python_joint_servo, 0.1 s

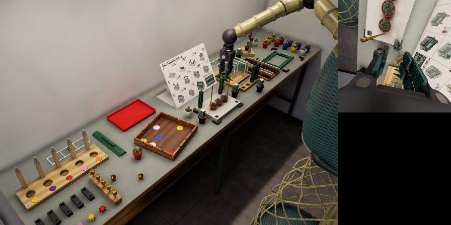R joints 111 37 52 99 -76 -64 -37, 774 -195 198, 0 -1 -100, 100 -1 0, 38. Torso joints 807. Base. Camera -73 1218 1134, 54 -57 -62, -73 -69 0
arm.servo_j([1.934, 0.651, 0.902, 1.721, -1.334, -1.111, -0.639])
arm.gripper.move(0.038)
torso.move(0.807)
base.move(0.000, 0.000, 0.000)

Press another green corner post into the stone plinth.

arm.servo_j([1.978, 0.734, 0.890, 1.752, -1.322, -1.144, -0.697])
